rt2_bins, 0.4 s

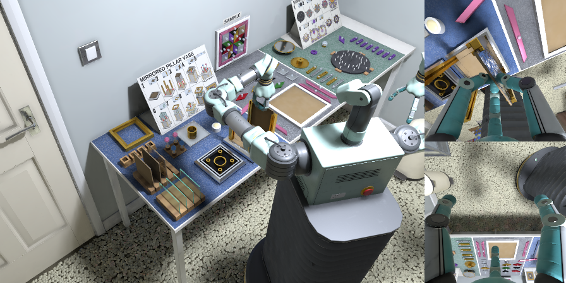R 304 -452 254, 0 0 -100, 0 100 0, 142, tips 0 -82 147, 71 41 147, -71 41 147. L 528 107 160, 3 -4 -100, 56 -83 5, 0, tips 0 10 146, 6 -4 145, -5 -4 145. Base. Camera -705 610 1329, 67 -15 -73, -21 -98 1

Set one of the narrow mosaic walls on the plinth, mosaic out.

0 128 128 128 128 128 128 0 128 128 128 128 128 128 128 128 128 128 128 121 128 128 128 246 128 128 128 128 128 128 128 128 128 128 128 128
